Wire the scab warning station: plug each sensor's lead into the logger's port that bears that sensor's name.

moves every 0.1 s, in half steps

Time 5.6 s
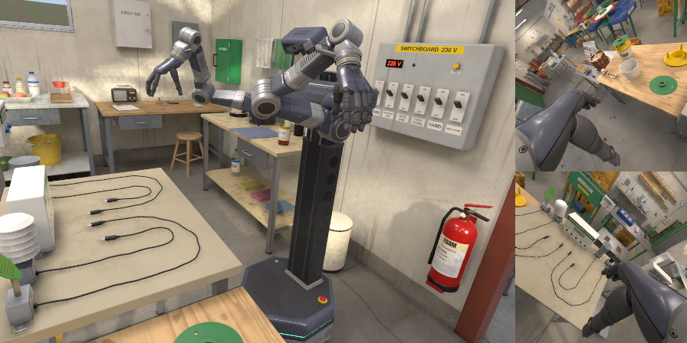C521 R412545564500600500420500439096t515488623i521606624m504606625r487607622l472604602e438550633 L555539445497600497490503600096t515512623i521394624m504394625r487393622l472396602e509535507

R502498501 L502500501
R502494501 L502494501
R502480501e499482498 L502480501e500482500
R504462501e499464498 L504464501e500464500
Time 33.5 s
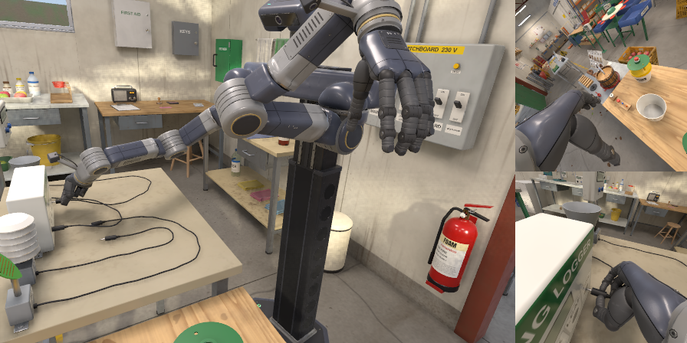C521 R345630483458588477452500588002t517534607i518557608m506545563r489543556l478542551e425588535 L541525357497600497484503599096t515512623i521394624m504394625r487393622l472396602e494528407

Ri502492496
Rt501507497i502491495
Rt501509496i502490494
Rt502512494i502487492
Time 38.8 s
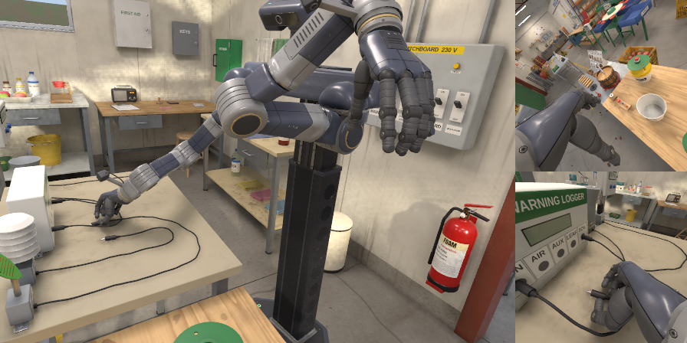C521 R381637469460586468437500578012t517527606i518567607m506544574r490540566l478539560e436600539 L541525357497600497484503599096t515512623i521394624m504394625r487393622l472396602e494528407

R497522503e504504501
R501514502498500501500e504502499
R502508501
R502504501
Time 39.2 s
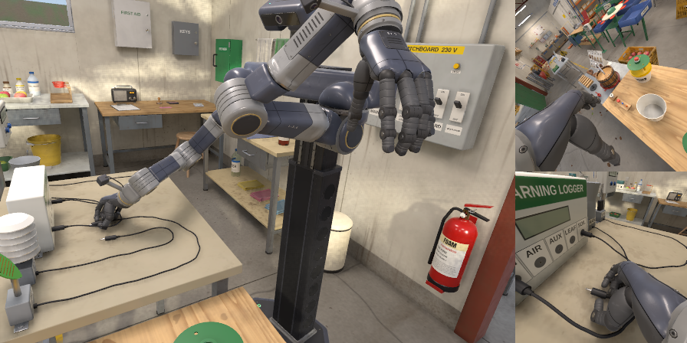C521 R381640469460586467437500578012t518528606i518567607m506544574r490540566l478539560e437600540 L542525357497600497484503599096t515512623i521394624m504394625r487393622l472396602e494528407

hold
R501502502
hold
hold
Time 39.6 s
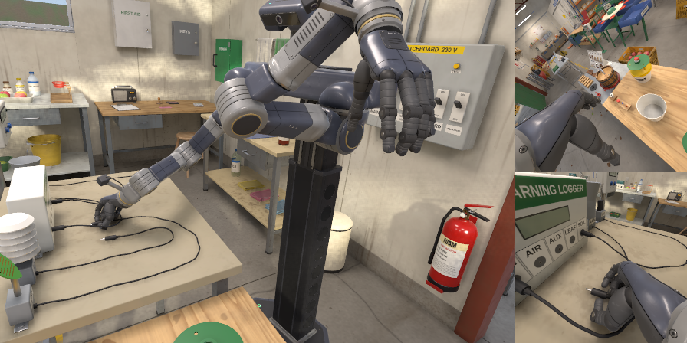C521 R381640469460586467437500578012t518528606i518567607m506544574r490540566l478539560e437601540 L542525357497600497484503599096t515512623i521394624m504394625r487393622l472396602e494528407

Rt499499501i499500501
Rt500505501i500496501
Rt500505500
Ri501495500
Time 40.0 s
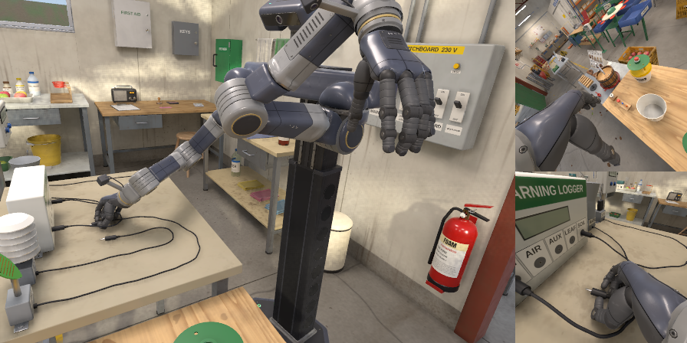C521 R380640469460586468437500578007t518531606i518564608m506544574r490540566l478539560e437601540 L542525357497600497484503599096t515512623i521394624m504394625r487393622l472396602e494528407

Ri501495500
Ri501495500
Rt499496500i500495500
Ri500495500
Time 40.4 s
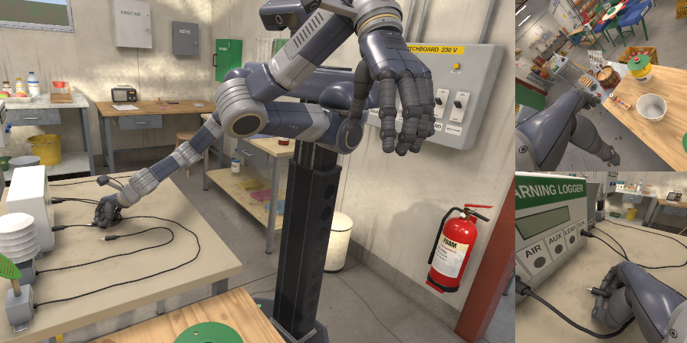C521 R380640469460586468437500578005t518531606i519558608m506544574r490540566l478539560e437601540 L541525357497600497484503599096t515512623i521394624m504394625r487393622l472396602e494528407

Rt500499500i499500500
Rt500506499i500497498m500500499r500500499l501501499
Rt501511497i502493496m500500497r500500497l501500497
Rt501513495i502490494
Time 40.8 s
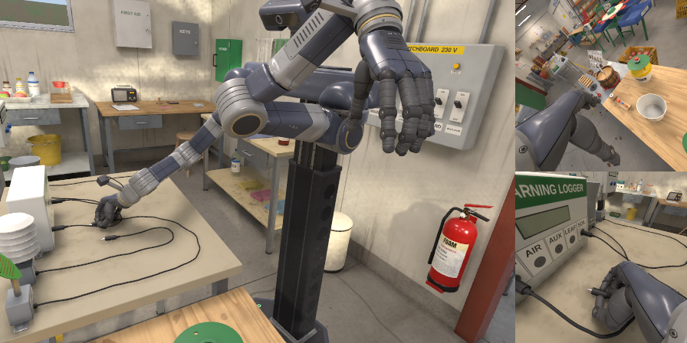C521 R380640469460586467437500578002t518533605i519556607m507544572r490540564l479539558e437601540 L542525357497600497484503599096t515512623i521394624m504394625r487393622l472396602e494528407

Rt501512494i502489494m500500497r500500497l501500497
R499488502500502500500t501512495m500500497r500500497l501501497
R495466503502502499500m500500497
R489446505502504501500t501510496i502491495m500500497r500500497l500500498
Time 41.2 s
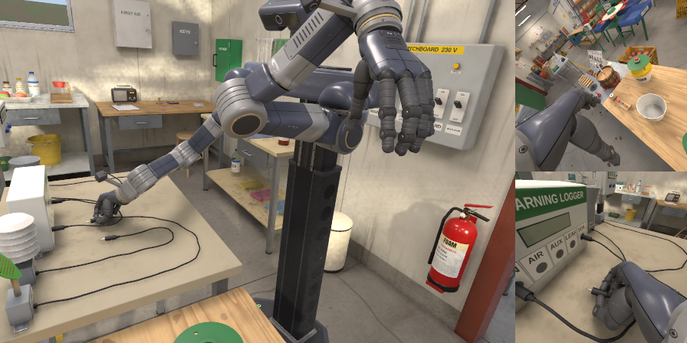C521 R379636469460586469438500578001t518534606i519557607m507544568r490540561l479540555e436600539 L541525357497600497484503599096t515512623i521394624m504394625r487393622l472396602e494528407

R482440509502504501500t500506497i501494497m500500497r500501497l500500498e474476495
R465444518505508505500t500504498i501495498m500500497l500500498e470472496
R444458531508514506500m500500497r500501497l500501498e471472493
R434472538510516508500m500500497r500501498e475472490
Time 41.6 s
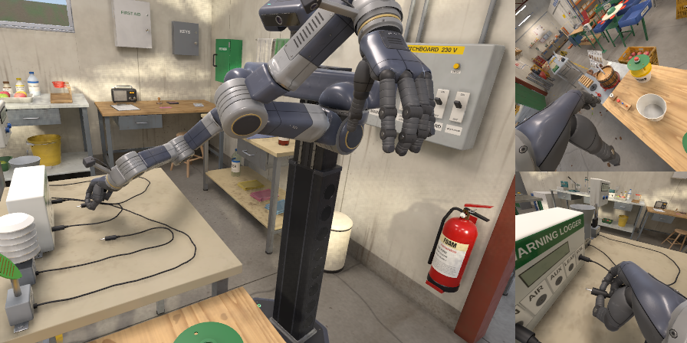C521 R370626474455586476444494583001t518534606i519557608m507544564r490541557l479540552e431595538 L541525357497600497484503599096t515512623i521394624m504394625r487393622l472396602e494528407

R433484536510516508500m500501498l500501499e478474487
R444500523507514504500
R457516503503508503500r500501499l500501499
R471524491
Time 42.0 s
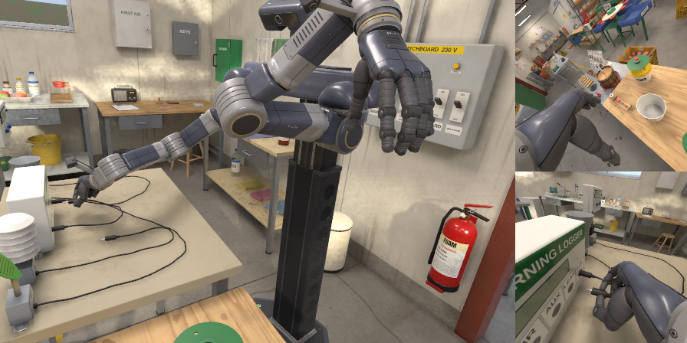C521 R358627478451586484451489587002t518534606i519557608m507545563r490542556l478541551e427591535 L541525357497600497484503599096t515512623i521394624m504394625r487393622l472396602e494528407

R478520489t501505498i501494497r499501499
R485512492t501504498r499501499
R492504492
R495500495r500501500
